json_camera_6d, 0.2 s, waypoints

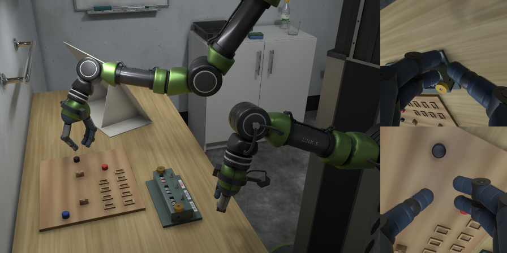R -347 55 1218, 0 88 47, 67 -35 65, 20, tips 0 -19 146, 12 18 147, -12 18 147. L 77 178 940, -14 62 77, -23 74 -63, 6, tips 0 12 145, 12 -11 146, -12 -11 147. Base. Camera 710, 1 -88 -47
{"right": {"position": [-0.347, 0.055, 1.218], "rotation": [-0.740, -0.317, 0.594, 0.673, -0.347, 0.653], "gripper": 0.020, "thumb": [0.000, -0.019, 0.146], "index": [0.012, 0.018, 0.147], "middle": [-0.012, 0.018, 0.147]}, "left": {"position": [0.077, 0.178, 0.940], "rotation": [0.964, 0.265, -0.034, -0.226, 0.742, -0.631], "gripper": 0.006, "thumb": [0.000, 0.012, 0.145], "index": [0.012, -0.011, 0.146], "middle": [-0.012, -0.011, 0.147]}, "base": [0.000, 0.000, 0.000]}

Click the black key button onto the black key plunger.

{"right": {"position": [-0.376, 0.066, 1.244], "rotation": [-0.669, -0.353, 0.654, 0.743, -0.308, 0.594], "gripper": 0.022, "thumb": [0.000, -0.020, 0.145], "index": [0.012, 0.019, 0.147], "middle": [-0.012, 0.019, 0.147]}, "left": {"position": [0.077, 0.178, 0.940], "rotation": [0.964, 0.265, -0.034, -0.226, 0.742, -0.631], "gripper": 0.006, "thumb": [0.000, 0.013, 0.145], "index": [0.012, -0.011, 0.146], "middle": [-0.012, -0.010, 0.146]}, "base": [0.000, 0.000, 0.000]}
